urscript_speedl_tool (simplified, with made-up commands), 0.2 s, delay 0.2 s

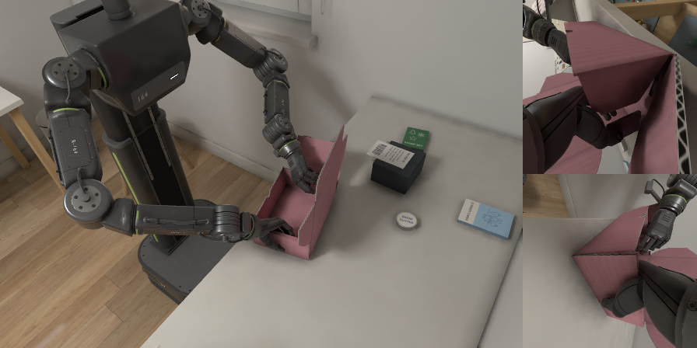R -23 843 569, 49 80 -33, 48 7 88, 4, tips 10 31 103, 20 47 103, 3 48 103, -10 50 101, -23 48 91. L 89 816 752, 81 55 -21, 28 -5 96, 25, tips 12 -18 104, 19 -56 105, 5 -56 105, -8 -34 55, -18 -32 49. Base. Camera 1665, -7 71 70, 100 9 0

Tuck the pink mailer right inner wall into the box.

right: speedl(in_tool([0.000, 0.000, 0.000, 0.00, 0.00, 0.00]), a=5)
right: rq_move(255)
right: set_thumb([0.000, 0.000, 0.000])
right: set_index([0.000, 0.000, 0.000])
right: set_middle([0.000, 0.000, 0.000])
right: set_ring([0.000, 0.000, 0.000])
right: set_little([0.000, 0.000, 0.000])
left: speedl(in_tool([-0.103, 0.082, -0.146, -0.01, 0.35, 0.05]), a=5)
left: rq_move(177)
left: set_thumb([0.003, -0.009, 0.000])
left: set_index([0.000, -0.005, 0.000])
left: set_middle([0.000, -0.007, 0.000])
left: set_ring([0.000, 0.000, 0.000])
left: set_little([0.000, 0.000, 0.000])
set_base([0.000, 0.000, 0.00])
